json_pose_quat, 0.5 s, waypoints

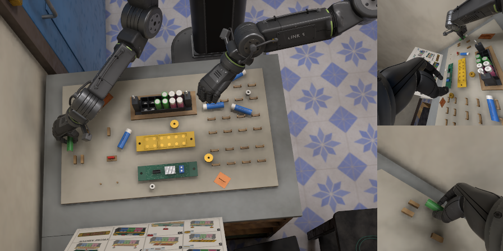R 524 -503 40, 19 -1 -98, -3 -100 0, 5, tips 13 27 104, 13 51 105, 6 38 53, -8 34 48, -18 34 44. L 482 -79 201, 19 -11 -98, -52 83 -20, 11, tips 13 -23 105, 13 -56 106, 5 -37 62, -8 -34 55, -18 -33 50. Base. Camera 960 -101 1364, -32 -3 -95, 7 100 -6
{"right": {"position": [0.524, -0.503, 0.040], "rotation": [0.003, 0.995, -0.015, 0.098], "gripper": 0.005, "thumb": [0.013, 0.027, 0.104], "index": [0.013, 0.051, 0.105], "middle": [0.006, 0.038, 0.053], "ring": [-0.008, 0.034, 0.048], "little": [-0.018, 0.034, 0.044]}, "left": {"position": [0.482, -0.079, 0.201], "rotation": [0.076, -0.279, 0.954, -0.082], "gripper": 0.011, "thumb": [0.013, -0.023, 0.105], "index": [0.013, -0.056, 0.106], "middle": [0.005, -0.037, 0.062], "ring": [-0.008, -0.034, 0.055], "little": [-0.018, -0.033, 0.050]}, "base": [0.000, 0.000, 0.000]}

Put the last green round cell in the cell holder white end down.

{"right": {"position": [0.507, -0.481, 0.049], "rotation": [-0.018, 0.977, 0.189, 0.094], "gripper": 0.000, "thumb": [0.015, 0.045, 0.097], "index": [0.016, 0.034, 0.098], "middle": [0.006, 0.038, 0.052], "ring": [-0.009, 0.035, 0.047], "little": [-0.018, 0.035, 0.043]}, "left": {"thumb": [0.012, -0.023, 0.105], "ring": [-0.008, -0.034, 0.056]}}
